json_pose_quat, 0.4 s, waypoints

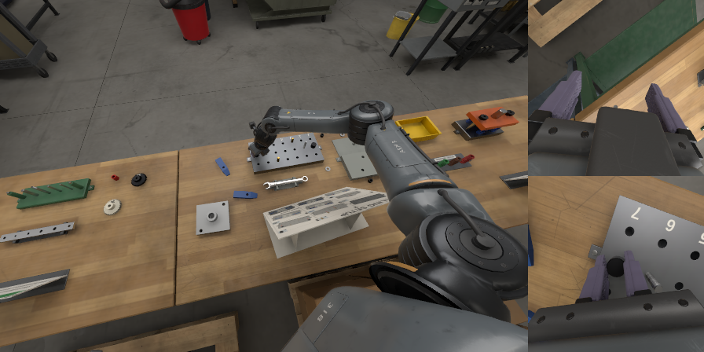R 607 -342 54, 34 0 -94, -1 -100 0, 25. L 314 474 120, 27 22 -94, 91 28 32, 94. Base. Head -41 63. Camera 207 -42 778, 34 -30 -89, -66 -75 0
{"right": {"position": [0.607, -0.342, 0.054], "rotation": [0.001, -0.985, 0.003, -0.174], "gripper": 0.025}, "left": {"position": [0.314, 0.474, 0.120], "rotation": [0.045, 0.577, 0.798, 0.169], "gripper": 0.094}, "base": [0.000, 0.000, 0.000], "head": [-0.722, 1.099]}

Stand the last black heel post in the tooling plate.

{"right": {"position": [0.607, -0.342, 0.048], "rotation": [0.002, -0.984, 0.003, -0.175], "gripper": 0.019}, "head": [-0.720, 1.100]}
